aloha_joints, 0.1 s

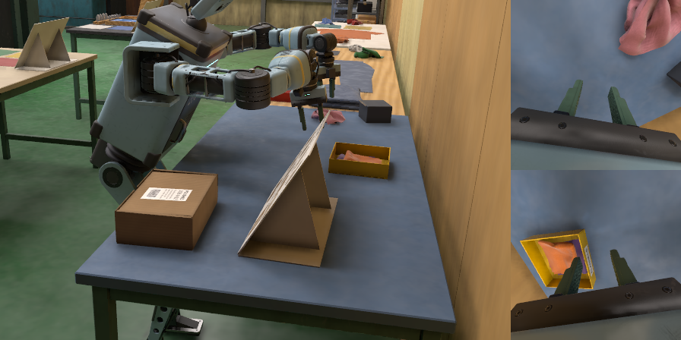R joints 115 27 -83 102 79 -93 -16, 521 -90 149, 21 0 -98, -98 0 -21, 46. L joints 125 63 -96 95 91 -87 -20, 531 399 141, 9 1 -100, 78 62 8, 43. Torso joints 420. Base. Camera 646 -1947 662, -15 93 -34, 98 18 3
[2.173, 1.100, -1.680, 1.662, 1.593, -1.522, -0.341, 0.39, 2.012, 0.474, -1.452, 1.787, 1.387, -1.629, -0.273, 0.42, 0.420, 0.000, 0.000, 0.000]

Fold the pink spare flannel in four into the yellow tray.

[2.226, 1.146, -1.735, 1.618, 1.617, -1.536, -0.364, 0.39, 2.027, 0.481, -1.440, 1.811, 1.410, -1.649, -0.256, 0.42, 0.415, 0.000, 0.000, 0.000]
